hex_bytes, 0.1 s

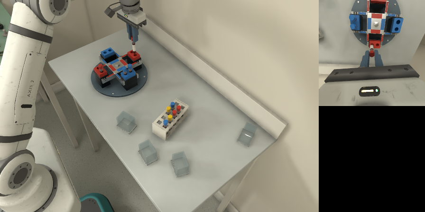R -99 641 849, 0 100 0, -72 0 70, 14. Base. Camera 818, 0 79 62, 100 -1 0

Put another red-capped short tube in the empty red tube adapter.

80280080E800800800ECA800800800
